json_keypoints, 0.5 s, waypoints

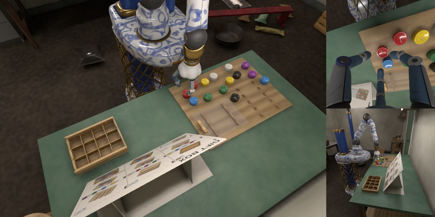R 342 17 860, 0 -1 -100, 71 70 0, 51, tips 0 -34 147, 29 16 147, -29 17 147. Base. Camera 749 -318 1511, -46 25 -85, 47 88 0
{"arm": {"points": [342.0, 17.9, 980.5, 317.1, -7.8, 860.6, 367.6, 41.9, 860.3], "thumb": [0.0, -33.8, 147.1], "index": [28.8, 16.3, 146.9], "middle": [-28.9, 16.6, 146.7]}, "base": [0.0, 0.0, 0.000]}

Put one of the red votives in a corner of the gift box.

{"arm": {"points": [343.7, 25.6, 980.5, 312.6, 9.2, 860.4, 376.1, 40.9, 860.5], "thumb": [0.0, -33.9, 147.1], "index": [28.9, 16.3, 146.8], "middle": [-28.8, 16.0, 146.8]}}
